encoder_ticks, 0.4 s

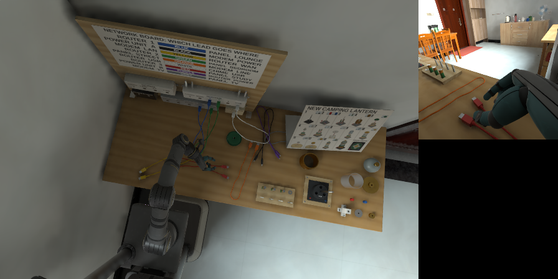R joints 3 42 2 91 130 -88 24, 445 -182 97, 19 -74 -64, -97 -26 0, 14, tips 13 21 104, 13 58 105, 5 36 62. Torso joints 505. Base. Camera 322 -166 1356, 19 2 -98, 18 -98 1
2078,2527,2071,3088,3527,1052,2322,14,13,21,104,13,58,105,5,36,62,505,0,0,2048

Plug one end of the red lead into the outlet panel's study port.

2084,2554,2068,3061,3556,1030,2342,14,13,20,105,12,58,105,5,36,62,505,0,0,2048
